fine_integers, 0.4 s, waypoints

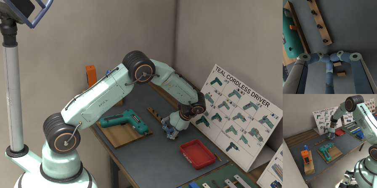R 453 -149 5, -9 49 -87, 18 -85 -50, 1, tips 0 -7 132, 9 4 133, -9 4 133. Base. Camera -714 -932 1263, 63 50 -59, 63 -78 0
45299,-14919,499,-26084,-2671,614,139,0,-712,13194,876,384,13306,-857,388,13316,0,0,0

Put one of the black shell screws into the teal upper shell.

45301,-14910,1311,-26084,-2670,612,0,0,-639,13075,379,243,13023,-455,313,13052,0,0,6
